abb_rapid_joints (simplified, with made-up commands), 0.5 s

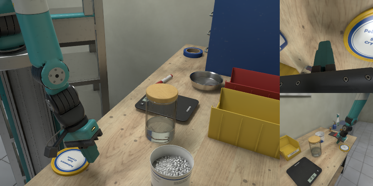R joints -22 55 116 -11 -10 60, 628 119 53, 23 30 -93, -57 -73 -37, 0. Torso joints 857. Camera 1196 86 577, -83 25 -50, 29 96 0
MoveAbsJ [-22.4,55.0,116.2,-11.1,-10.3,59.9], v10, fine, tool0;
g_MoveTo 0.0;
Set_torso [856.5];

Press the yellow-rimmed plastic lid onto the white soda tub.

MoveAbsJ [-21.5,60.3,115.5,-11.6,-14.5,58.0], v80, fine, tool0;
g_MoveTo 0.3;
